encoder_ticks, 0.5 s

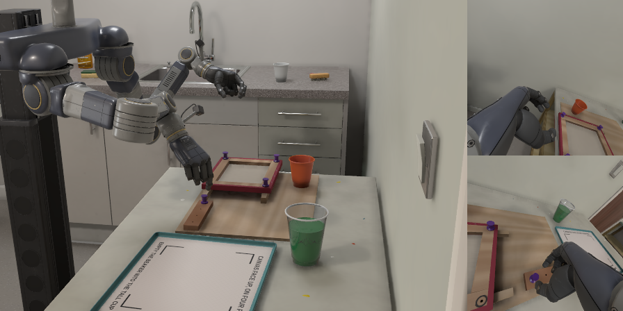R joints 22 84 -102 114 47 -101 135, 430 -78 81, 10 12 -99, 78 -63 0, 18, tips 15 24 124, 15 70 126, 6 43 74, -10 40 66, -22 39 60. L joints 78 36 -21 104 76 -96 27, 422 391 229, 35 -75 -56, -91 -42 -1, 42, tips 15 -18 124, 24 -75 126, 6 -75 125, -10 -40 66, -21 -39 59. Torso joints 534. Base. Camera 806 -1499 646, -19 93 -31, 98 19 -2
2298,3002,883,3347,2580,898,3586,18,15,24,124,15,70,126,6,43,74,-10,40,66,-22,39,60,2933,2455,1811,3234,2913,951,2357,42,15,-18,124,24,-75,126,6,-75,125,-10,-40,66,-21,-39,59,534,0,0,2048

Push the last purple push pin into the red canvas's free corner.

2297,2992,871,3344,2570,903,3589,18,15,24,124,15,70,126,6,43,74,-10,40,66,-22,39,60,2934,2454,1811,3235,2913,951,2356,42,15,-18,124,24,-75,126,6,-76,125,-10,-40,66,-21,-39,59,534,0,0,2048
